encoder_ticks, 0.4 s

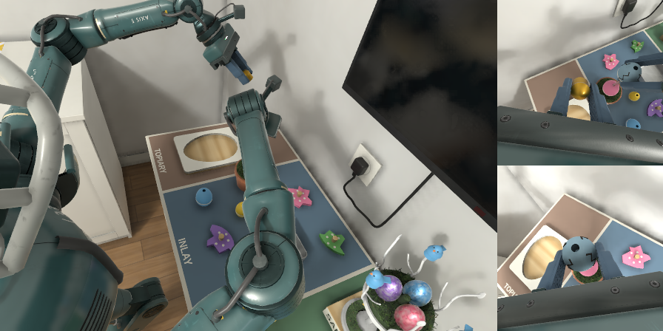R joints 107 -12 -93 60 -97 55 37, 554 230 234, 51 47 -72, 68 -74 0, 45. L joints 134 65 -115 86 -65 63 155, 564 355 310, 59 -35 -73, -63 -76 -15, 26. Torso joints 262. Base. Camera 227 -232 689, 38 57 -73, 89 -45 11
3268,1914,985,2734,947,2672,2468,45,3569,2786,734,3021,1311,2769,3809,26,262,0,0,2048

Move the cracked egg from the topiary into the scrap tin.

3320,1913,1034,2692,996,2731,2418,41,3569,2785,734,3022,1311,2769,3810,0,262,0,0,2048
